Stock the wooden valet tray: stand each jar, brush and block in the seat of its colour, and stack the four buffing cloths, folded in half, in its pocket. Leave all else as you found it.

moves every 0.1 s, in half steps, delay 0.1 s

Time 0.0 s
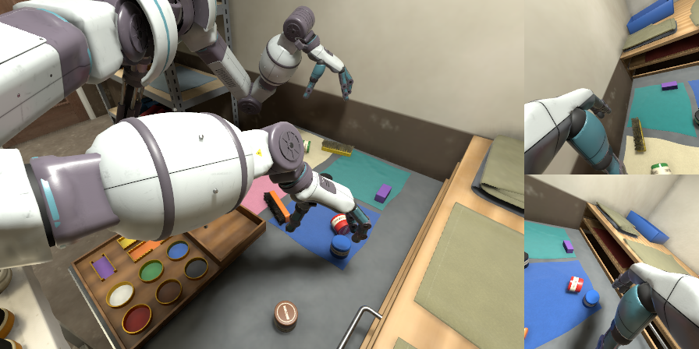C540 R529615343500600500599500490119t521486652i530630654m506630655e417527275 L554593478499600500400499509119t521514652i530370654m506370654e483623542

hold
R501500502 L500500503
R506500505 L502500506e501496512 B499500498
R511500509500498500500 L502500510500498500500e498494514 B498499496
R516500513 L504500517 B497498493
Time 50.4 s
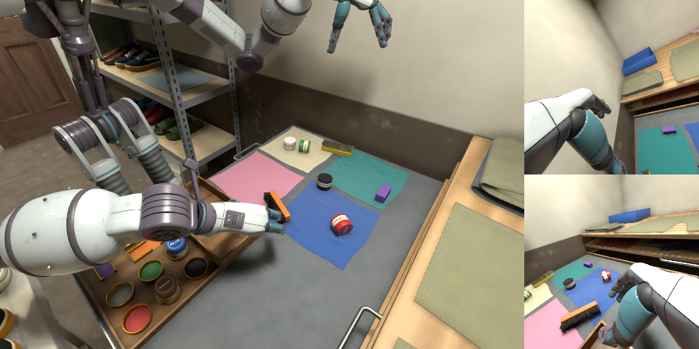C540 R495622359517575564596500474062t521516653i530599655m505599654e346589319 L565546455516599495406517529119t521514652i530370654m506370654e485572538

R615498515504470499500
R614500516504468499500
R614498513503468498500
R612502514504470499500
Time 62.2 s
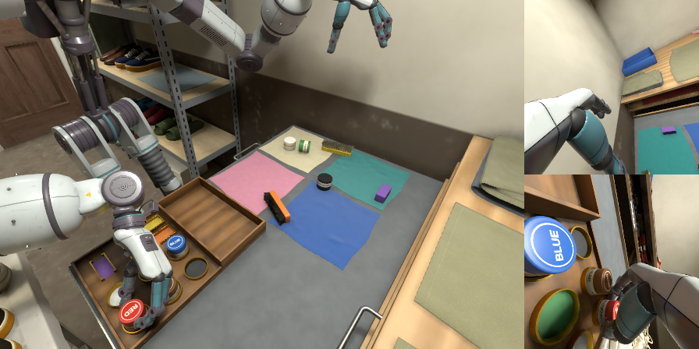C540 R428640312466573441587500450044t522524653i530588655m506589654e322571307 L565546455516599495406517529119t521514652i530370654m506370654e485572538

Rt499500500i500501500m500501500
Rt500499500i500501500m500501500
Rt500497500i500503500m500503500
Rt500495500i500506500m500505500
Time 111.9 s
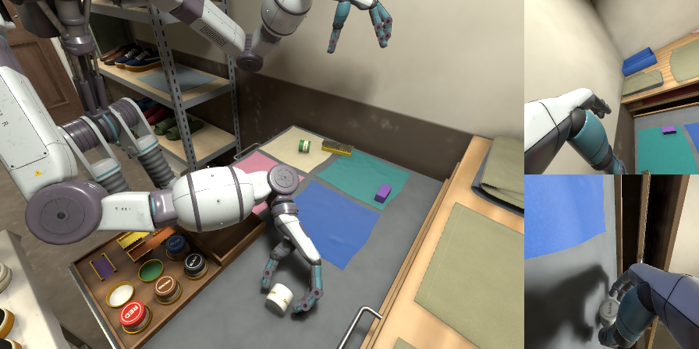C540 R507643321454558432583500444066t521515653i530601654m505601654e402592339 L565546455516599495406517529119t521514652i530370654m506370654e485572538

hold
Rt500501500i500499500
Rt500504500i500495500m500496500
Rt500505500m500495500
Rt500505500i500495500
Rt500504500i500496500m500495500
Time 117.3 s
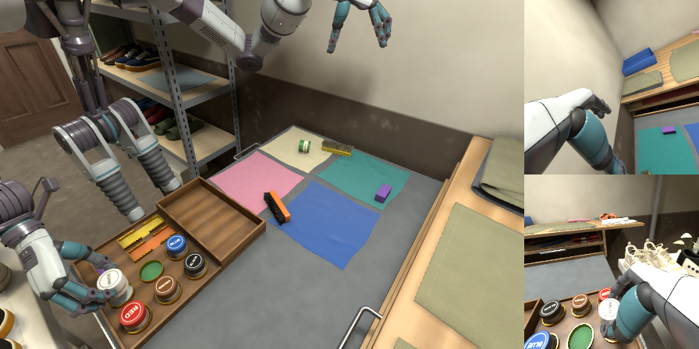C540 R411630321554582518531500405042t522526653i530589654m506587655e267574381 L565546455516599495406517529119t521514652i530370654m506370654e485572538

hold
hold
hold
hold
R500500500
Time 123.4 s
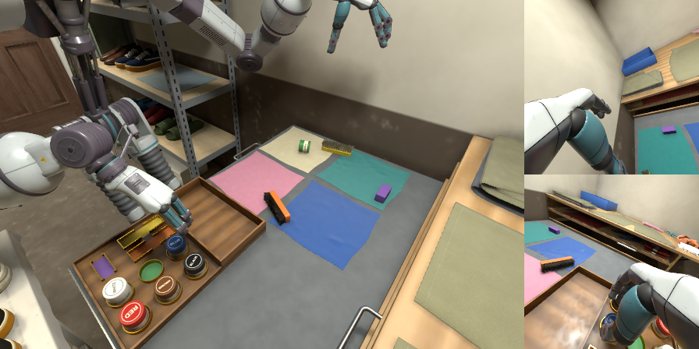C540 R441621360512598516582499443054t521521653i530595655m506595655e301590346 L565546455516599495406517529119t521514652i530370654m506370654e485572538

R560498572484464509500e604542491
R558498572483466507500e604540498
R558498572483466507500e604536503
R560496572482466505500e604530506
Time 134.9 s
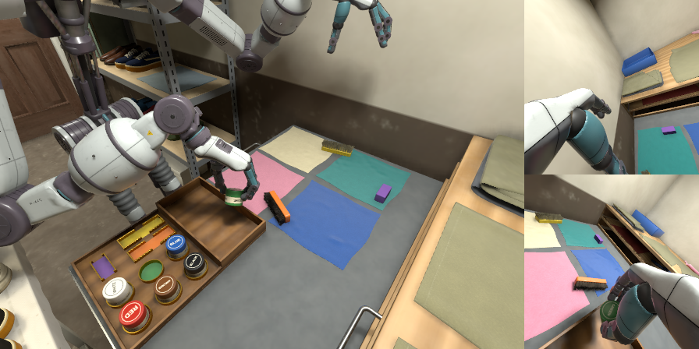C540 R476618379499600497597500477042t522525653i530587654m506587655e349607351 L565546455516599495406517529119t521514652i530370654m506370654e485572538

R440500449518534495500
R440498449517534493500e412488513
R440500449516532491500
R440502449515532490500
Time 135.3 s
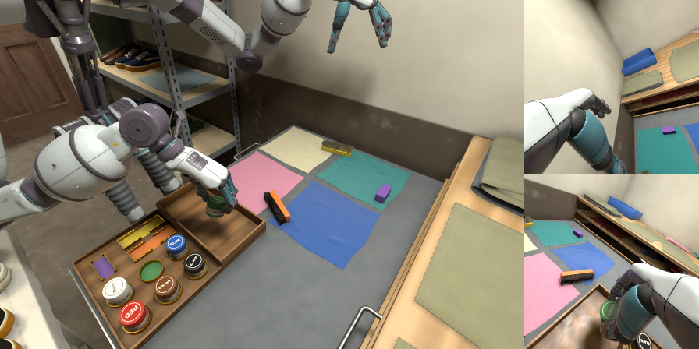C540 R464618369505599511589500455042t521525653i529587654m506587655e332605354 L565546455516599495406517529119t521514652i530370654m506370654e485572538

R438502450516532489500
R438502450514532488500
R438500450514532488500
R440500452512532486500
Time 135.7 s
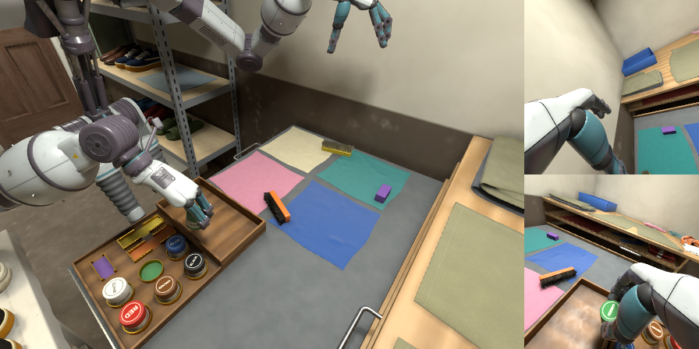C540 R453618359516597520577500437042t521525653i529587654m506587655e313601359 L565546455516599495406517529119t521514652i530370654m506370654e485572538

R440500452514534485500
R440502452511534485500
R438504453511532485500e423468564
R438502453510532483500e426466569
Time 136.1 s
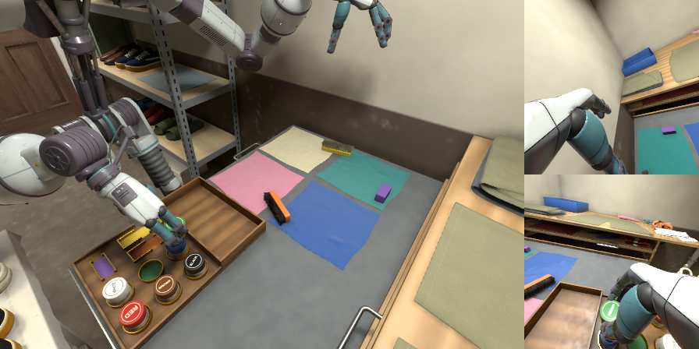C540 R441618349531592524561501421042t521525653i529587654m506587655e296596370 L565546455516599495406517529119t521514652i530370654m506370654e484572538

R439508455509532481500e434466580
R439516455506532481500e443468593
R447538466504526485500e459474587
R462558480505518489500e476484573
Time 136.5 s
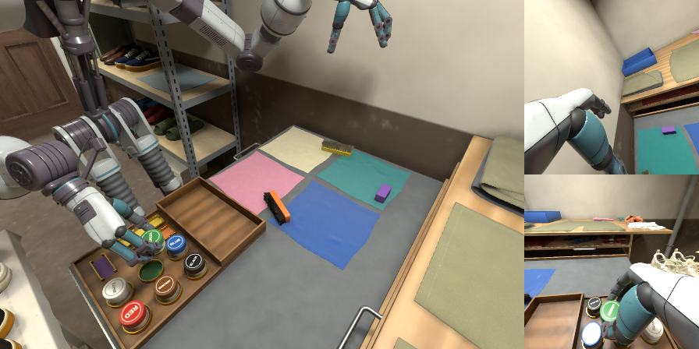C540 R429619340547586522543500410042t521525653i529587654m506587655e282588384 L565546455516599495406517529119t521514652i530370654m506370654e485572538

R479560490503510493500e491492553
R489544495501506494500e497496534
R494522499499504498500e500498517
Re501502509
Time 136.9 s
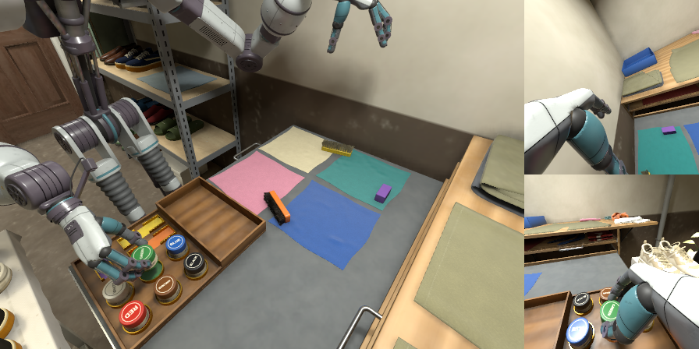C540 R424629337554582520535500406042t521525653i529587654m506587655e278586395 L565546455516599495406517529119t521514652i530370654m506370654e485572538

R502498499
hold
hold
hold
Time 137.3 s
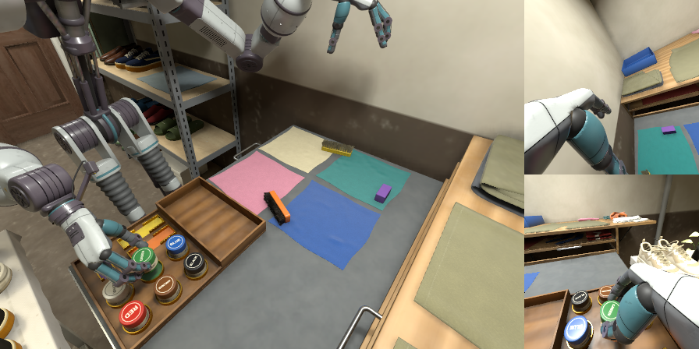C540 R424630337554582519533500406042t521525653i529587654m506587655e278586396 L565546455516599495406517529119t521514652i530370654m506370654e485572538

hold
R500502500
R500504500
R500506500
R500508500
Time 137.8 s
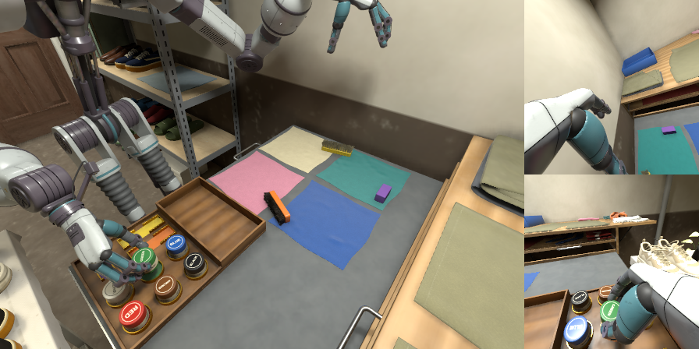C540 R424631337554582519533500406042t521525653i529587654m506587655e279586396 L565546455516599495406517529119t521514652i530370654m506370654e485572538

R500510500
R500512500
R500512500
R499512498
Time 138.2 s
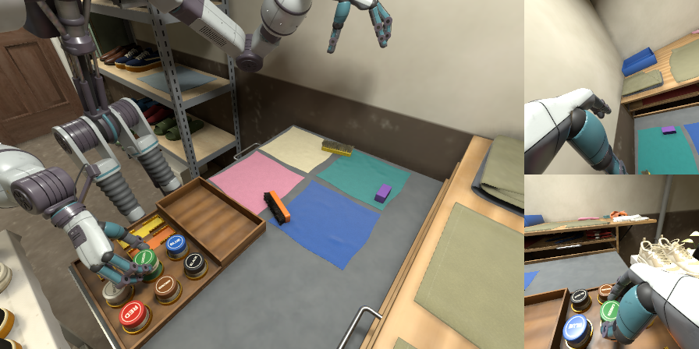C540 R424633337554582519534500406042t521525653i529587654m506587655e279586396 L565546455516599495406517529119t521514652i530370654m506370654e485572538

R499512498
R500512500
R500512500
R500512500
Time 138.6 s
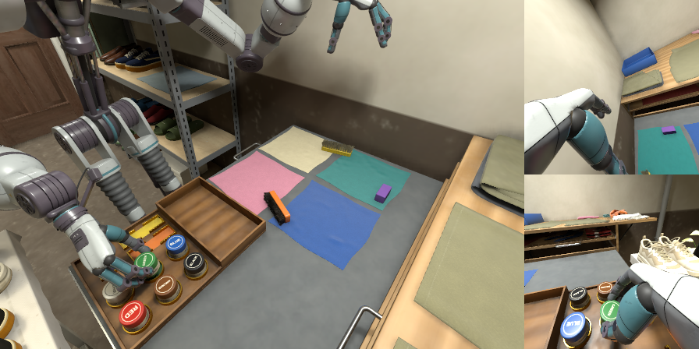C540 R424635336554582519534500406042t521525653i529587654m506587655e279587397 L565546455516599495406517529119t521514652i530370654m506370654e485572538

R500512500
R500512500
R500510500
R498506501
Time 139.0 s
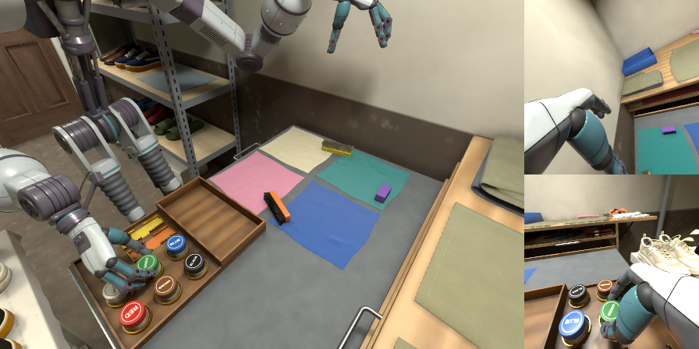C540 R424638336554582519534500406042t521525653i529587654m506587655e280587397 L565546455516599495406517529119t521514652i530370654m506370654e485572538

R498504501
hold
hold
R500500500
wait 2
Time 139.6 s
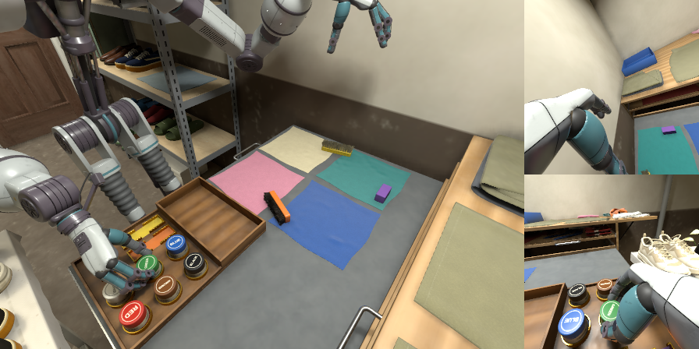C540 R424638337554582519534500406042t521525653i529587654m506587654e280587398 L565546455516599495406517529119t521514652i530370654m506370654e485572538

hold
Rm500490497
hold
Rt500510498i500495499m500494498
Rt500501500i500499500m500499500
Rt500499500i500501500m500501500
hold
Ri500501500m500501500
Rt500499500i500501500m501501500
Rt500496500i500505500m501505500
Rt500495500i500507500m500508500
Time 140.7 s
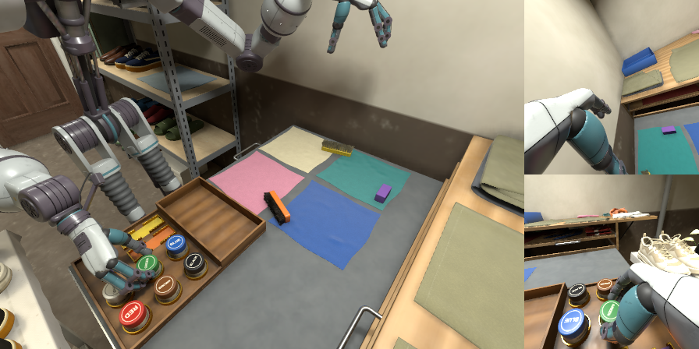C540 R424638337554582519533500406047t521522653i530589654m506589655e280587398 L565546455516599495406517529119t521514652i530370654m506370654e485572538

Rt500498500i500505500m500506500
Rt500501500m500502500
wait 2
Rt500501500
hold
R500496500
R500486500
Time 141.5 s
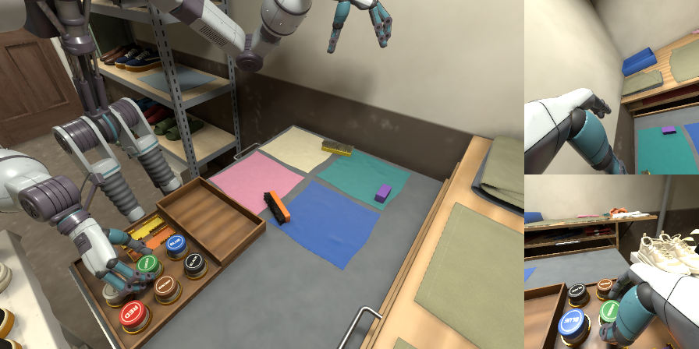C540 R424638337554582519533500406054t522521653i530595655m506595655e280587398 L565546455516599495406517529119t521514652i530370654m506370654e485572538

R500468500
R500444500
R511428505498496501500
R534424513497488507500
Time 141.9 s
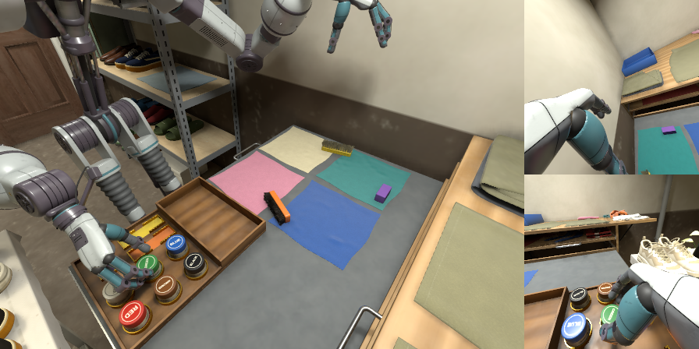C540 R424632337554582519533500406054t522521653i530595655m506595655e279586397 L565546455516599495406517529119t521514652i530370654m506370654e485572538

R559440522495480513500e540530411
R580466527493472517500e566542393
R591486532491468519500e587548390
R596494536489466520500e602548397
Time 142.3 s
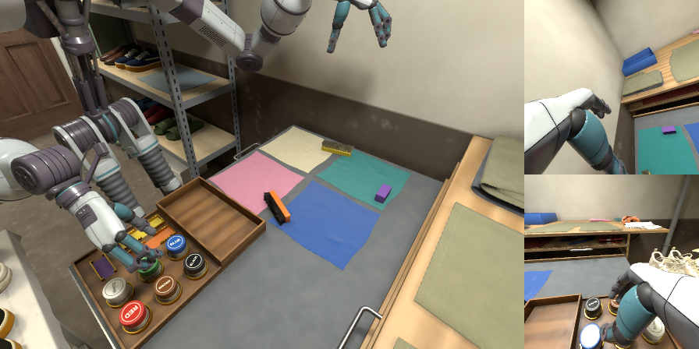C540 R433621341545586522544499410054t522521653i530595655m506595655e286591383 L565546455516599495406517529119t521514652i530370654m506370654e485572538

R597494537488466521500
R597494537487466519500
R594498537487466516500
R594496537486466515500
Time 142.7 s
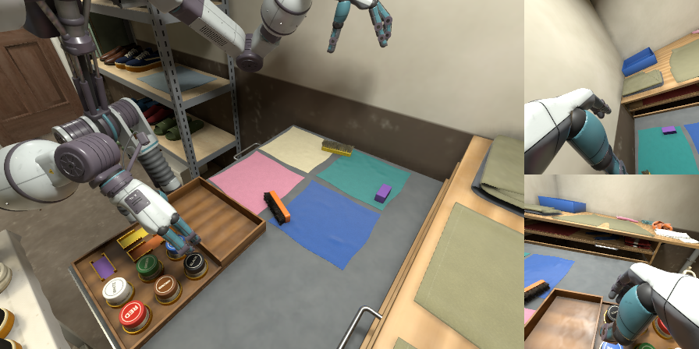C540 R452620348528593522564499423054t522521653i530595655m506595655e308601365 L565546455516599495406517529119t521514652i530370654m506370654e485572538

R595494538486466515500
R594494540486466515500
R595496541485466513500
R594496540481468511500
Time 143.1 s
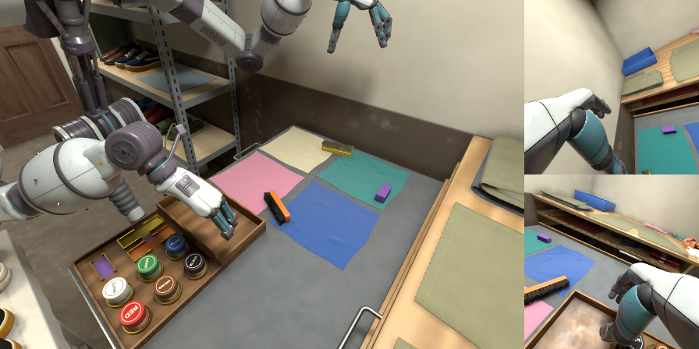C540 R470620356513598517580500440054t522521653i530595655m506595655e333606353 L565546455516599495406517529119t521514652i530370654m506370654e485572538

R594496540481468511500
R592496541481468508500
R592496541481466508500e612488475
R592496541480466507500
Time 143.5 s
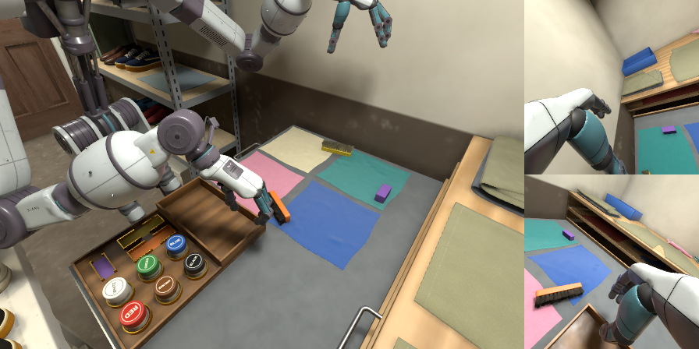C540 R488619363502600505591500459054t522521653i530595655m506595655e357606348 L565546455516599495406517529119t521514652i530370654m506370654e485572538

R592496541482466505500
R590498542481468504500
R590498542480468502500
R590496542478468500500
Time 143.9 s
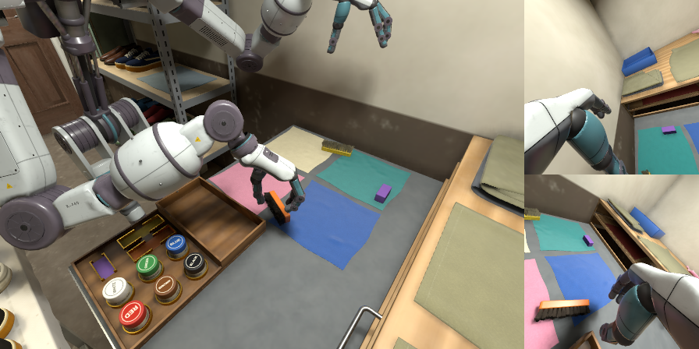C540 R506618371498599490598501482054t522521653i530595655m506595655e379603345 L565546455516599495406517529119t521514652i530370654m506370654e485572538

R590496542480466499500
R589498540480466499500
R587498541481466497500
R587500541479468495500e576466503
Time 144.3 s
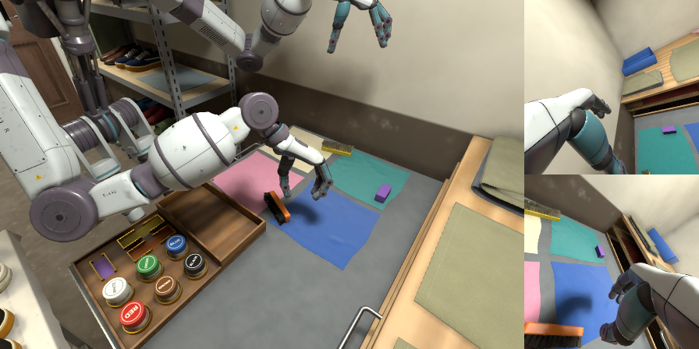C540 R525618378501597475600501505054t522521653i530595655m506595655e398597346 L565546455516599495406517529119t521514652i530370654m506370654e485572538

R587498541481468494500
R587498541481466494500
R586500540483466493500
R586500543481466491500
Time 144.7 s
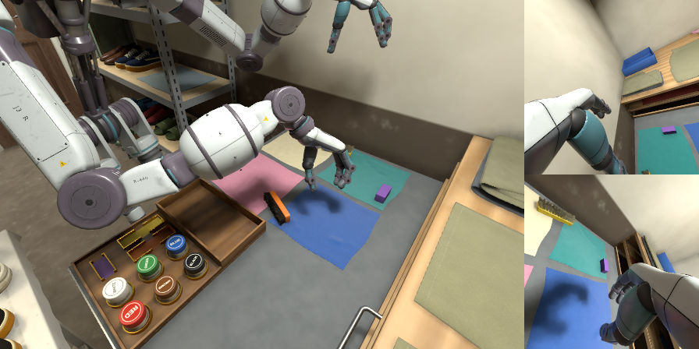C540 R543617386510592461596501527054t522521653i530595655m506595655e413590347 L565546455516599495406517529119t521514652i530370654m506370654e485572538

R586500540482466488500
R585500541482466488500
R585500538484466487500
R586500540484466487500
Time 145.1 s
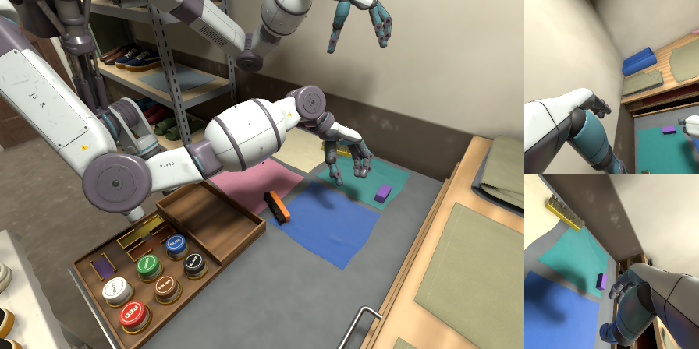C540 R560617393525585453588501548054t522521653i530595655m506595655e426583351 L565546455516599495406517529119t521514652i530370654m506370654e485572538

R587506537485466486500
R590518535487466485500
R587532530490470485500e553456519
R576542525494476487500e555446513
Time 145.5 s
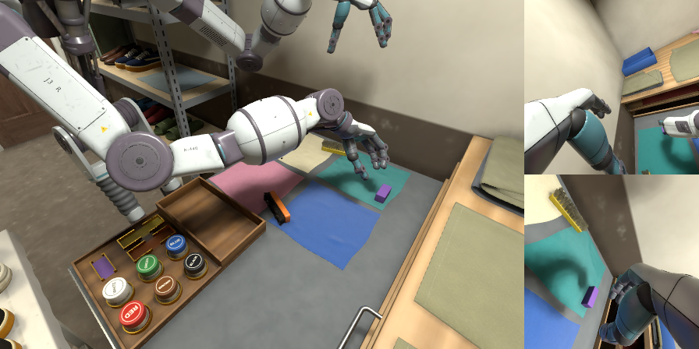C540 R579617401543576451575501567054t522521653i530595655m506595655e437575355 L565546455516599495406517529119t521514652i530370654m506370654e485572538

R558542513497482492500e549446504
R537532508499488496500e535460505
R519520503e518478502
R508508504503496498500e506490501
